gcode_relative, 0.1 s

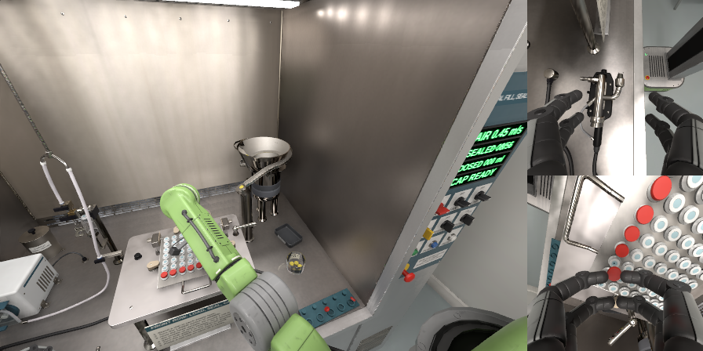R 603 -34 268, 10 -18 -98, 88 47 0, 14, tips 19 -15 130, 18 14 131, -18 9 128, -18 -8 128. L 465 412 155, -1 -50 -87, -100 1 0, 94, tips 19 55 146, 18 -55 147, -18 -55 146, -18 55 146. Base. Head -21 31. Camera 118 -30 838, 80 -31 -52, -36 -93 0

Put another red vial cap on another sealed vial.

T1 G91 G1 X-0.5 Y1.8 Z-4.9 A0.0 B0.0 C0.0 S0.0
T2 G91 G1 X0.3 Y0.2 Z-0.3 A0.0 B0.0 C0.0 S94.3
